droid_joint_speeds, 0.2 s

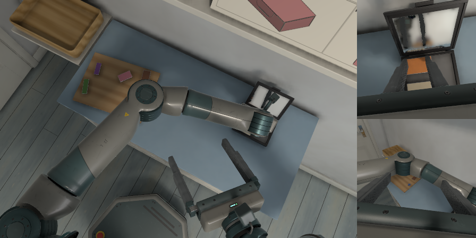R joints 74 20 -32 139 -107 89 49, 467 39 411, 39 81 -45, 85 -50 -17, 128. L joints 83 6 -93 71 -121 78 81, 784 -12 45, 43 9 -90, 20 -98 0, 44. Torso joints 656. Base. Camera 368 23 1045, 20 17 -97, 64 -77 0

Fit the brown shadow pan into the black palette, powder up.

[0.00, 0.00, 0.00, 0.00, 0.00, 0.00, 0.00, 0.00, 0.05, 0.36, 0.02, 0.51, -0.01, 0.16, 0.23, 0.65, 0.000, 0.000, 0.000, 0.00]
